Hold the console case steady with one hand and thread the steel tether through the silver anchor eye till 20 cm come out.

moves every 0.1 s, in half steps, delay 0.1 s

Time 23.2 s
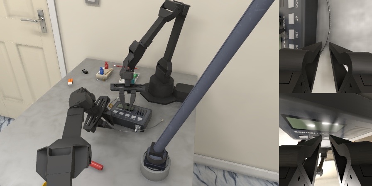C534 R490640418496565424600502496016 L479652405548585522467540415010

hold
hold
L505488508
hold
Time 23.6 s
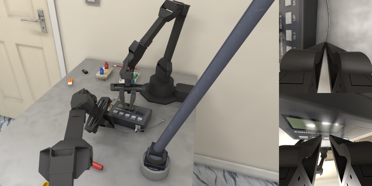C534 R490640418496565424600502496016 L480653406548585522466541415001

hold
L512458501502496502500
L524432492500488504500
L545424481492480505500
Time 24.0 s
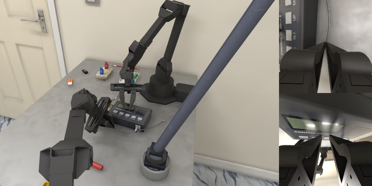C534 R490640418496565424600502496016 L480653405547586521469539413001

L566420472486474507500
L577418475484472507500
L575422479483470509500
L567448484482476507500
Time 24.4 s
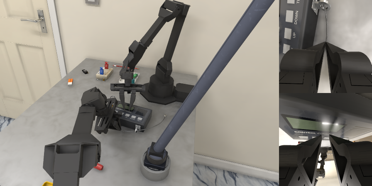C534 R490640418496565424600502496016 L488651400542589516480526406001

L555474484482482507500
L538478492490490505500
hold
hold
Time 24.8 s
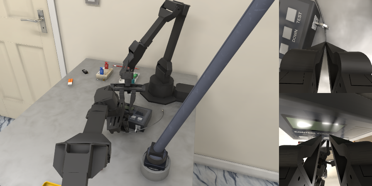C534 R490640418496565424600502496016 L495651397537592510490514402001

hold
hold
L510482503504502500516
hold
hold
